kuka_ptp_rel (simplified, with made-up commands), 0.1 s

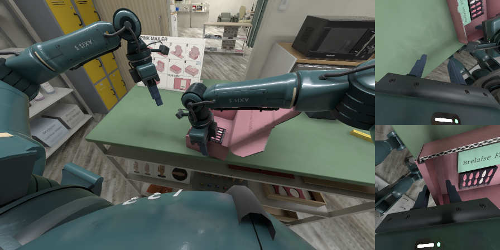R joints 102 -7 -108 86 -76 87 0, 378 58 899, 0 -26 -97, 100 -2 0, 40. L joints 97 64 -79 107 -74 97 5, 421 271 1032, 0 -20 -98, -65 -74 15, 53. Torso joints 357. Base. Head 21 46. Camera 105 29 1286, 65 25 -71, 36 -93 0

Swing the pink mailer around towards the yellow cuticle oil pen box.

R: GRIP(2.2)
